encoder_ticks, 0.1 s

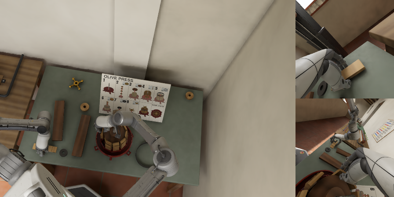R joints 91 32 -102 87 -42 41 111, 502 101 197, -2 1 -100, -40 92 1, 7, tips 16 36 135, 26 59 136, 7 60 136, -12 47 60. L joints 1 71 -34 134 90 -88 -103, 253 354 17, 0 -1 -100, 89 46 0, 39, tips 14 -23 134, 25 -78 136, 7 -78 135, -11 -43 71. Torso joints 759. Base. Camera 110 -270 1769, 41 16 -90, 56 -82 11
3088,2413,893,3039,1574,2518,3306,7,16,36,135,26,59,136,7,60,136,-12,47,60,2058,2861,1660,3576,3069,1042,874,39,14,-23,134,25,-78,136,7,-78,135,-11,-43,71,759,0,0,2048

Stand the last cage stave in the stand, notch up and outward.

3088,2413,893,3040,1574,2517,3306,7,16,36,134,25,59,136,7,60,135,-12,47,60,2058,2862,1660,3577,3068,1042,875,16,16,-33,134,25,-69,136,7,-71,135,-11,-43,71,759,0,0,2048
